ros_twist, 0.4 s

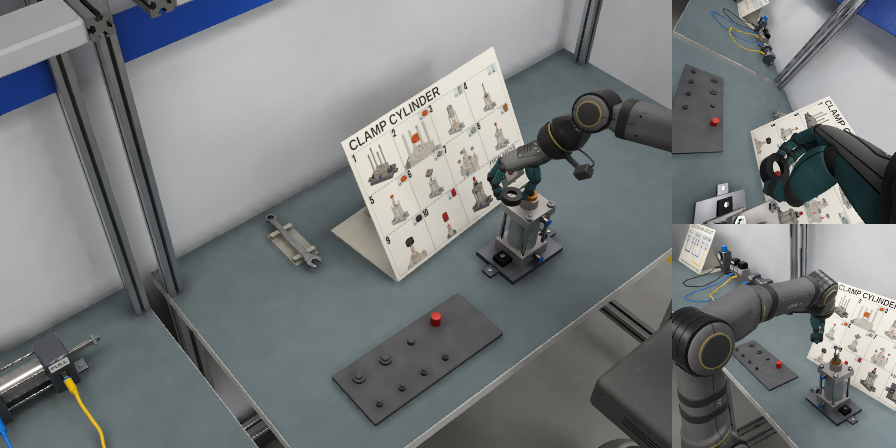R 447 149 215, 1 1 -100, 75 66 1, 27, tips 13 20 104, 20 61 105, 4 58 105. Base. Camera -191 990 1220, 56 -40 -72, -61 -79 -3

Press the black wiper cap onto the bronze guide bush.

twist: {linear: {x: 0.030, y: -0.142, z: 0.080}, angular: {x: -0.01, y: 0.00, z: -0.37}}
gripper: {position: 0.012}
thumb: {thumb_x: -0.005, thumb_y: -0.020, thumb_z: 0.014}
index: {index_x: 0.001, index_y: 0.009, index_z: 0.005}
middle: {middle_x: 0.002, middle_y: 0.011, middle_z: 0.006}
cmd_vel: {linear: {x: 0.000, y: 0.000}, angular: {z: 0.000}}
